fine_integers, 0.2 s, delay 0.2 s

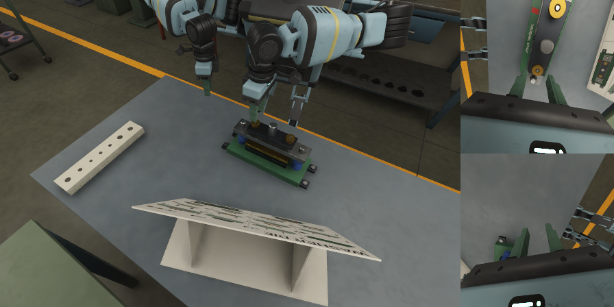R 446 -190 132, 0 0 -100, -94 -33 0, 33. L 554 30 184, 0 0 -100, 99 -12 0, 39. Base. Camera 1053 163 650, -56 -25 -79, -39 92 -2
44623,-18970,13177,-25631,18120,-26,3349,55441,2986,18424,23516,20786,-54,3870,0,0,0

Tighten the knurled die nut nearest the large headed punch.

44632,-18953,13181,-25632,18120,-26,3349,55392,2759,17819,23058,21290,-46,3870,8,5,0
